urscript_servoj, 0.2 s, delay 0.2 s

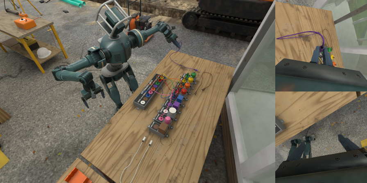R joints 135 75 -115 96 -77 107 -159, 399 -442 235, 0 0 -100, 0 -100 0, 110. L joints 27 92 4 135 69 -100 118, 379 424 269, 57 40 -71, 82 -26 51, 13. Torso joints 372. Base. Camera 1065 -608 988, -53 42 -74, 65 75 -4
servoj([2.3496, 1.3109, -2.0045, 1.6770, -1.3455, 1.8710, -2.7837]) # right
rq_move(0) # right
servoj([0.4684, 1.5993, 0.0752, 2.3540, 1.2070, -1.7515, 2.0595]) # left
rq_move(224) # left
set_torso([0.372])
set_base([0.000, 0.000, 0.0000])

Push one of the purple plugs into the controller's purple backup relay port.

servoj([2.3515, 1.3083, -2.0032, 1.6748, -1.3439, 1.8739, -2.7833]) # right
servoj([0.5047, 1.5437, 0.0463, 2.3572, 1.1824, -1.7743, 2.0412]) # left
rq_move(254) # left
set_torso([0.371])
